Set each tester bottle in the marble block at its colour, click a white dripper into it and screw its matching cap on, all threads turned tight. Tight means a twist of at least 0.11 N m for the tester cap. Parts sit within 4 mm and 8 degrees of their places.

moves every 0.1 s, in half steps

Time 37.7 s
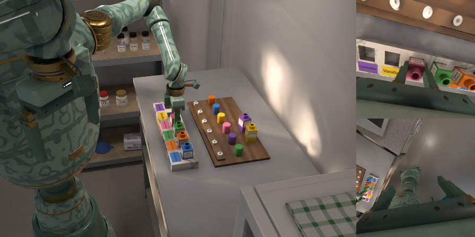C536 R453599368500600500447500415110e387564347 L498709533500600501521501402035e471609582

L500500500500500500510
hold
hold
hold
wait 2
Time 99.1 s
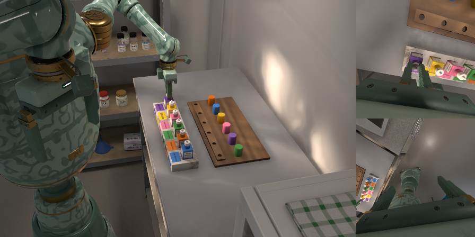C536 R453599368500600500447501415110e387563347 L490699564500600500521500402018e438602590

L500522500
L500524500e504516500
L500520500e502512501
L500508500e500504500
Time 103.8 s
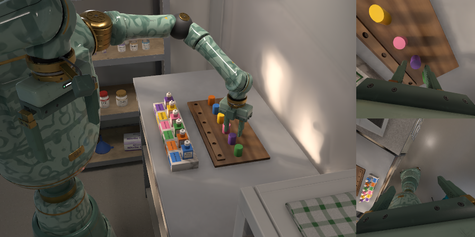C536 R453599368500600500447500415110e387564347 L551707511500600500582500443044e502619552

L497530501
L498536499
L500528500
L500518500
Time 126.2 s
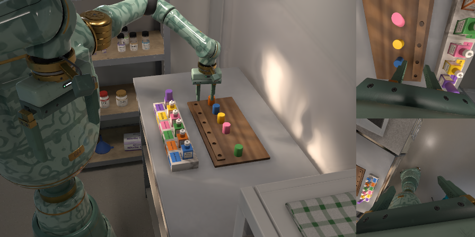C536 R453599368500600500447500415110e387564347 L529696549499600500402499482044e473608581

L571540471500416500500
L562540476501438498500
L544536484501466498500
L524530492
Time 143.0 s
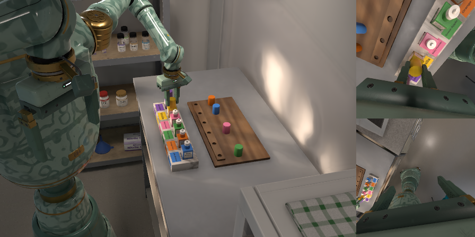C536 R453599368500600500447500415110e387563347 L494699549500600500408500460029e452601588

L498500499498612499500e497502501
L498500499498612499500
L498500499498614499500e497500501
L498500499500612500500
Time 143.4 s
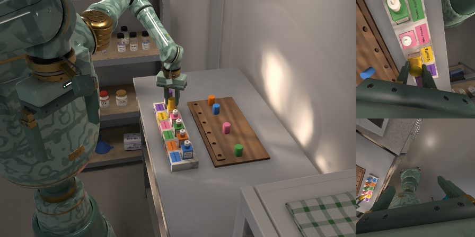C536 R453599368500600500447500415110e387564347 L494699549500600500408500540029e452601588

L500500500500614500500e503500499
L500500500498612499500
L498500499498612499500e500498500
L498500499498612499500
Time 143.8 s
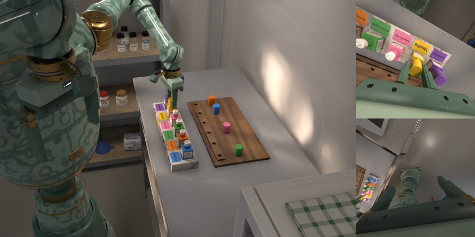C536 R453599368500600500447500415110e387564347 L494699549500600500468500595029e452601588

L498500499500610500500e500504500
L498500499500584500500
L500500500500558500504
L500500500498536499500
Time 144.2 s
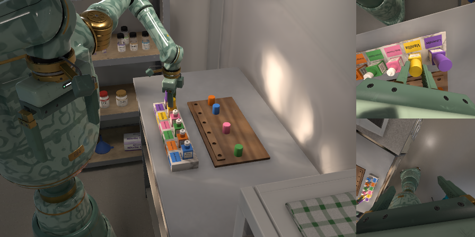C536 R453599368500600500447500415110e387564347 L494699549500600501528500596030e453601588

L500500500498522499500
L501500498498512499500
hold
hold
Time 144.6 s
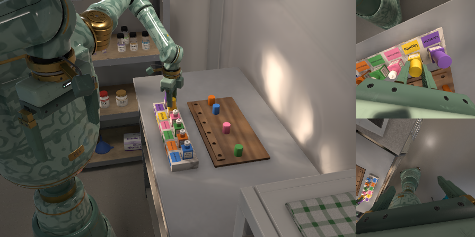C536 R453599368500600500447500415110e387564347 L494699549500600500538500593029e453600588

L501500498500500500511
hold
hold
hold
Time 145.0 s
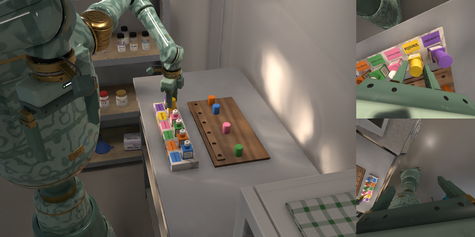C536 R453600368500600500447500415110e387564347 L494699548500600500538500593040e453601588

L499498502
hold
hold
hold
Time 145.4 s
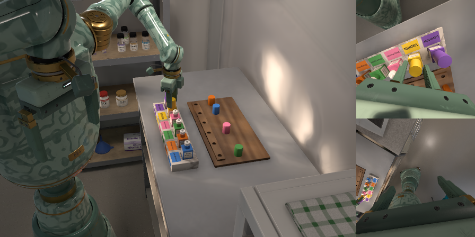C536 R453599368500600500447500415110e387564347 L494699549500600500538500593040e453600588

L521500490500480500500
L543500482500454500504
L563500474500426500500e549520487
L572502470500406500500e560524479
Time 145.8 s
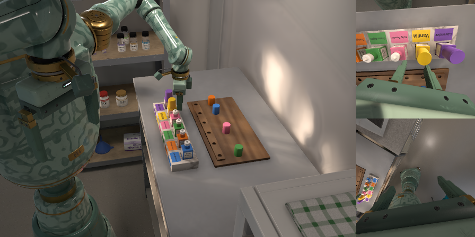C536 R453599368500600500447500415110e387563347 L504699545500600500499500600044e460603586

L575502469500398500500e562524476
L575502469502394501500
L576502470502392501500
L575504469500394500500
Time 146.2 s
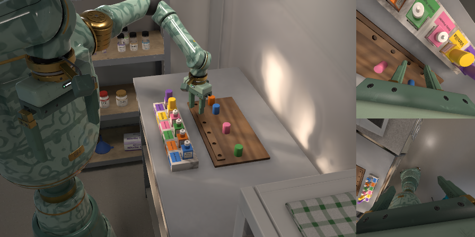C536 R453599368500600500447500415110e387564347 L520700538499600500429499570044e473608581

L575504469500394500500
L575506469500394500500
L575508469500394500500
L572512470500398500500
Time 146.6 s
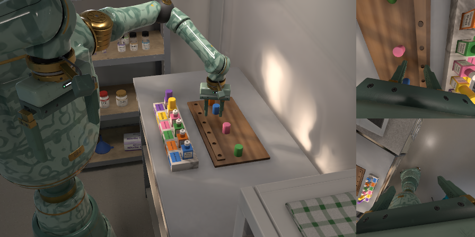C536 R453599368500600500447500415110e387564347 L536702532499600500400499500044e485612572

L566514473500416500500
L554516478501440498500e540512458
L538516483501466498500
L523516490
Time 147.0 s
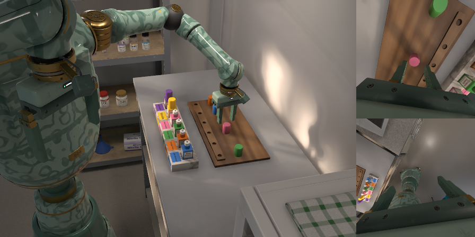C536 R453599368500600500447500415110e387564347 L547706527500600500407500463044e494615563

L508512497
hold
hold
hold
hold
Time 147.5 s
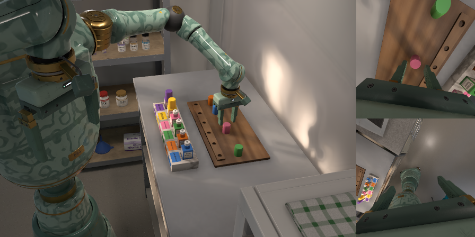C536 R453599368500600500447500415110e387564347 L547707527500600500407500463044e495616562

L502516501
L502530501
L499534502
L498528499
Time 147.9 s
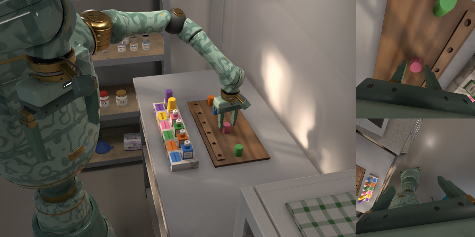C536 R453600368500600500447500415110e387564347 L548712527500600500407500463044e496618560

L497520501
L500510500
hold
hold
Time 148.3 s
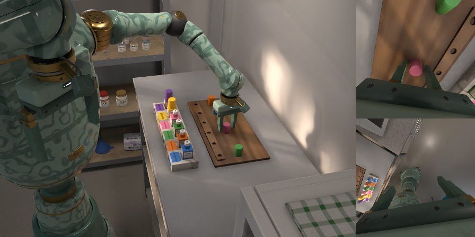C536 R453599368500600500447500415110e387564347 L548715527500600500407500463044e497619559

L498498499500500500481
hold
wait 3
L499500502500500500494
hold
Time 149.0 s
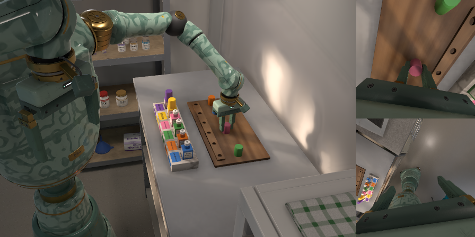C536 R453599368500600500447500415110e387564347 L547715527500600500407500463029e497619559

hold
L490474502500478500500
L479450502500452500500
L460436504500426500500
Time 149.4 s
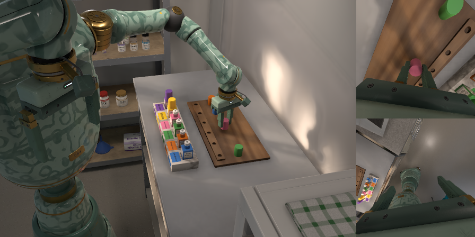C536 R453600368500600500447500415110e387564347 L544708528501600500418500442029e494617562

L442440508501408503500
L432444510500396504500
L427450510499392502500
L421456509499394502500
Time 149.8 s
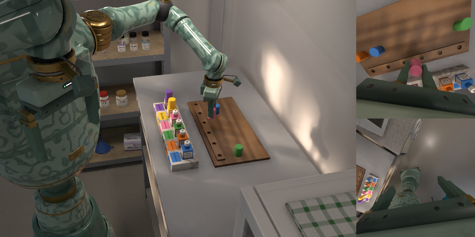C536 R453600368500600500447500415110e387564347 L530697529501600500479500402029e484611573

L418462510499394502500
L416466511500394504500
L416470511500394504500e441486537
L413476512501394503500e437488535
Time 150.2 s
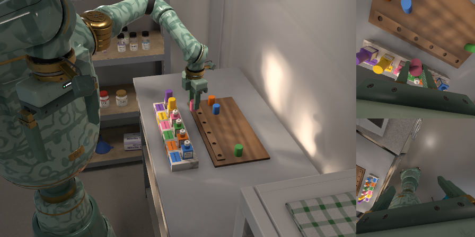C536 R453600368500600500447500415110e387564347 L513690531500600500554500416029e472607581

L413482512499396502500e434486531
L421494509499414502500e448482523
L437510508499438502500e464490513
L463522506501466503500
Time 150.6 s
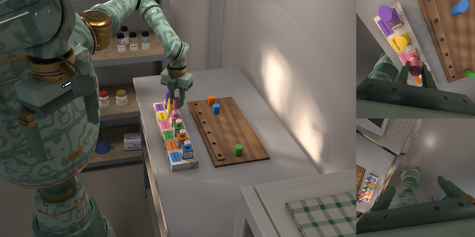C536 R453599368500600500447500415110e387564347 L498690533501600500590499457029e461604586

L487528503
L498520499
L500506500
hold
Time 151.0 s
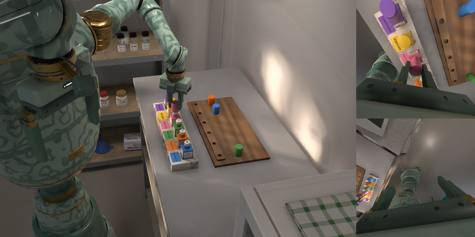C536 R453599368500600500447500415110e387564347 L497693533500600500591500459029e462605586

hold
hold
hold
L500506500
L500512500
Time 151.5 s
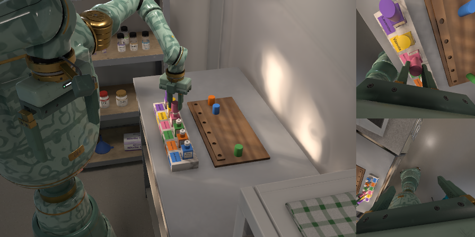C536 R453599368500600500447500415110e387563347 L497694533500600500591500459029e462605586

L500514500
L499512502
L499510502
L500508500
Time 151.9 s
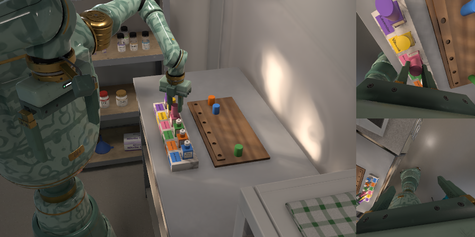C536 R453599368500600500447500415110e387563347 L497696533500600500591500459029e463605585

hold
L500502500
hold
hold
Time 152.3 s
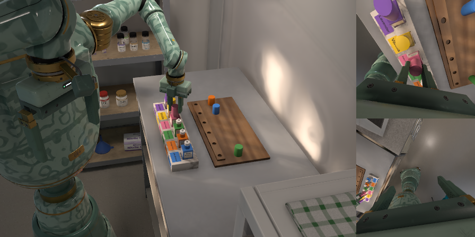C536 R453599368500600500447500415110e387563347 L498697533500600500591500459029e464605585

L498504499500522500500
L498508499498548499500
L500506500498578499500e499502502
L499504502500600500500
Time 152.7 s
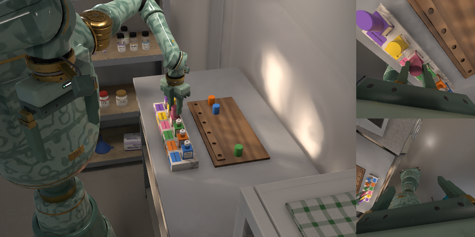C536 R453599368500600500447500415110e387563347 L497698533500600500566500425029e464605585

L499504502500612500500
L499504502500614500500e499504502
L499504502498614499500
L499504502498614499500
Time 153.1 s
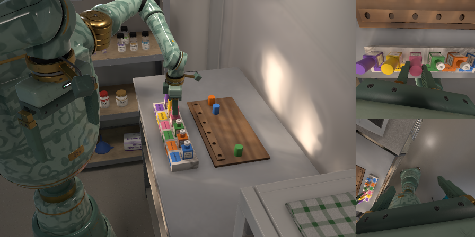C536 R453600368500600500447500415110e387564347 L497698533500600500489500401029e464606585

L499504502500614500500
L500502500500612500500
L501502503500612500500e500504500
L501502503498612499500
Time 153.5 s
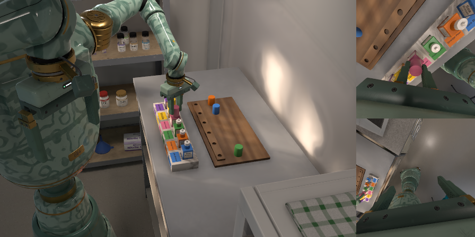C536 R453600368500600500447500415110e387564347 L498698533499600500420499441029e465605585

L499502502499614497500
L500502500501614498500
L502502501501614498500e503502499
L502502501500614500500
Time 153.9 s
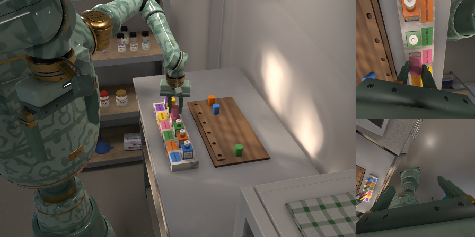C536 R453599368500600500447500415110e387563347 L498698533500600500402500520029e465605584

L502502501498612499500
L502502501499612497500e496502503
L500502500499612497500
L502502501498614499500
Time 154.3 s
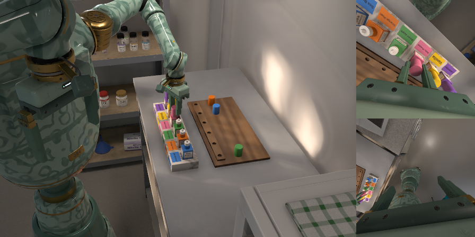C536 R453599368500600500447500415110e387564347 L498698533500600500448500585029e465605584

L502502501498614499500
L500502500499612497500e496502503
L500502500499614497500
L502502501498612499500
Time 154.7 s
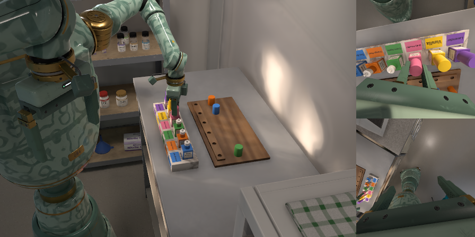C536 R453599368500600500447500415110e387564347 L498698533500600500528500596029e465605584

L502502501498614499500
L500502500499610497500e501500498
L500502500499590497500
L500502500500562500510
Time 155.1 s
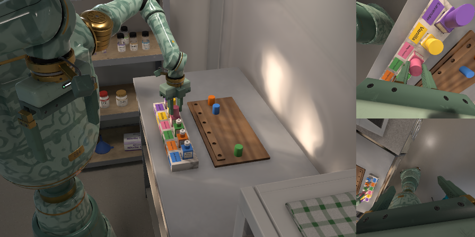C536 R453599368500600500447500415110e387564347 L498698533500600500584500554029e465604584

L500502500500512500508
L500502500500464500500e495504504
L499498502500424500500
L499498502500400500500
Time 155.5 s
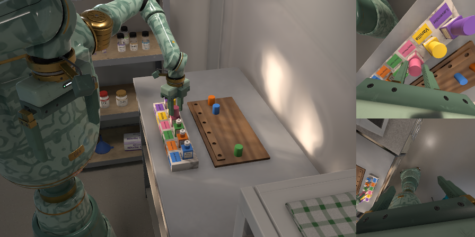C536 R453599368500600500447500415110e387563347 L498699533500600500562499578037e465605584

L499500502499388502500
L500500500499386502500e497504501
L500498500502386501500
L500498500502386501500
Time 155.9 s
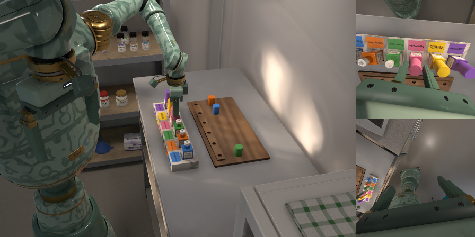C536 R453599368500600500447500415110e387564347 L498699533500600500484500599037e465605584

L498500499502386501500e503502499
L500500500500386500500
L500500500500386500500
L500500500500386500500e496502503
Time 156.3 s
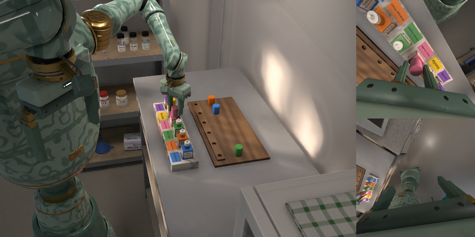C536 R453599368500600500447500415110e387563347 L498699533500600500416500554037e465605584

L498500499502386501500
L500498500501386503500
L500498500499386502500
L500500500500388500500e496504503
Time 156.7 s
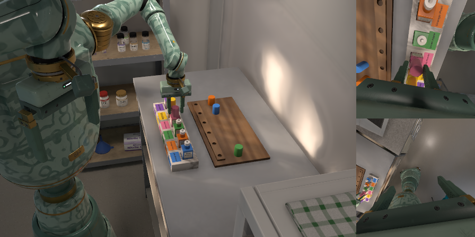C536 R453599368500600500447500415110e387564347 L498699533500600500404500474037e465605584

L500500500502388501500
L500500500502386501500
L497500501499384502500
L498498499499390502500e495506502
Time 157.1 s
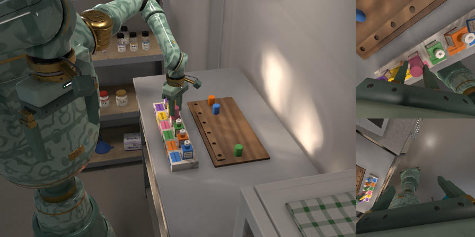C536 R453600368500600500447500415110e387563347 L498699533500600500454500411037e465605584

L500498500500408500500
L500500500500436500488
L499500502500488500500
L500500500500536500500
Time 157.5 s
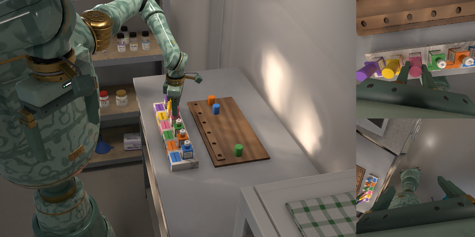C536 R453599368500600500447500415110e387564347 L498699533500600500482500402030e465605585

L500500500500576500500
L498500499500602500494
L498500499498614499500e496502503
L497500501500614500500
